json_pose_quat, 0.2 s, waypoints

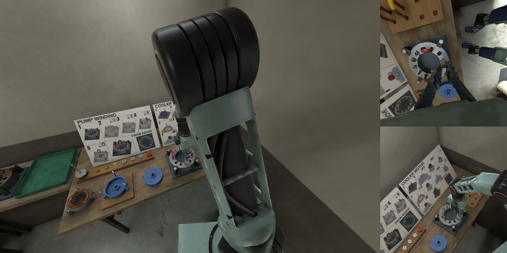R 407 133 120, 0 0 -100, -94 -35 0, 13. Base. Camera 4 131 695, 74 -4 -67, -5 -100 0
{"arm": {"position": [0.407, 0.133, 0.120], "rotation": [0.002, -0.822, 0.569, -0.001], "gripper": 0.013}, "base": [0.000, 0.000, 0.000]}

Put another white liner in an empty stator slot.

{"arm": {"position": [0.407, 0.134, 0.115], "rotation": [0.001, -0.817, 0.577, -0.002], "gripper": 0.007}}
